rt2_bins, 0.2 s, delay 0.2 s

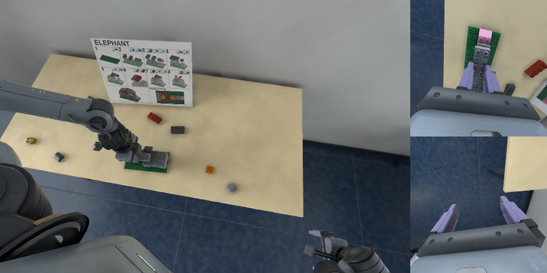R 329 -330 137, 0 0 -100, 84 54 0, 94. L 208 386 107, 0 0 -100, 85 52 0, 25. Base. Camera 205 34 863, 29 22 -93, 60 -80 0

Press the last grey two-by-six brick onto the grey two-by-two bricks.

0 128 128 128 128 128 128 0 130 129 127 128 128 126 253 128 128 128
